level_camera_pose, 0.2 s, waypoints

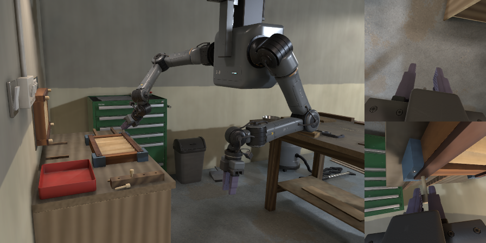R -347 370 1643, -64 61 47, -59 0 -81, 15. L 190 466 996, -8 99 -7, -39 4 92, 35. Base. Camera 458, 0 20 98, 100 -2 0
R413593661436561547441500419015 L547616499492599493461504592035 B500500500

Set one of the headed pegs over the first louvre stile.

R413595661436561547441500419000 L548616499
